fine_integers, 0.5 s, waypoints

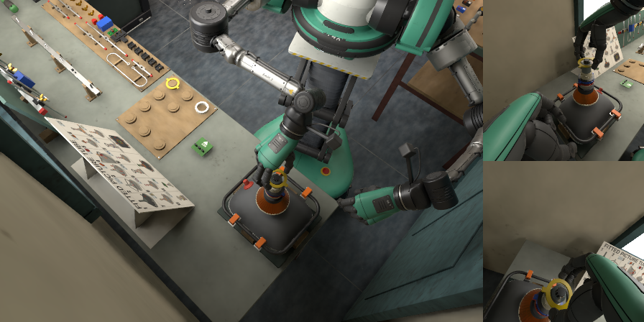R 555 11 301, 7 12 -99, 87 -49 0, 48, tips 15 15 125, 24 78 126, 6 78 125, -10 40 64, -21 39 58. L 512 198 265, -30 -37 -88, -78 62 1, 21, tips 15 -21 125, 15 -72 125, 6 -43 74, -10 -40 66, -21 -39 60. Base. Camera 932 95 1152, -40 -19 -90, -42 91 0
55510,1148,30083,-26488,-15501,-1892,4807,1467,1456,12456,2358,7760,12558,607,7765,12522,-975,3993,6396,-2132,3943,5780,51205,19757,26539,11683,-24064,2871,2145,1502,-2108,12472,1510,-7187,12506,595,-4318,7442,-971,-4042,6612,-2140,-3879,5965,0,0,0

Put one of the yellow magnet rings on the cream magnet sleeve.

55560,1029,27194,-26471,-15439,-1902,4552,1475,1556,12441,2342,7666,12554,606,7667,12502,-980,4003,6432,-2111,3941,5771,51209,19754,26540,11683,-24065,2869,2136,1512,-2084,12454,1489,-7185,12501,572,-4334,7381,-974,-4048,6620,-2102,-3928,5925,10,14,3
